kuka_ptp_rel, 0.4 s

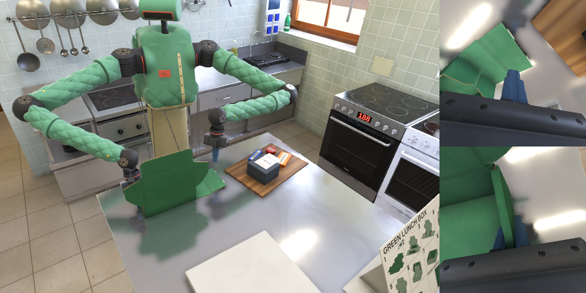R joints 79 60 -101 111 55 -56 55, 779 -326 25, 44 6 -90, 13 -99 0, 9. L joints 71 39 -79 117 65 -84 35, 704 52 118, 23 -13 -96, 65 76 5, 0. Torso joints 763. Base. Camera 1715 -339 938, -76 31 -57, 37 93 1

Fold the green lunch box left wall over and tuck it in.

R: PTP_REL {A1 -0.05, A2 0.00, A3 -0.01, A4 -0.06, A5 -0.01, A6 0.09, A7 -0.03}
R: GRIP(5.8)
L: PTP_REL {A1 -6.74, A2 1.45, A3 5.15, A4 -5.87, A5 7.16, A6 0.73, A7 30.04}
L: GRIP(0.2)
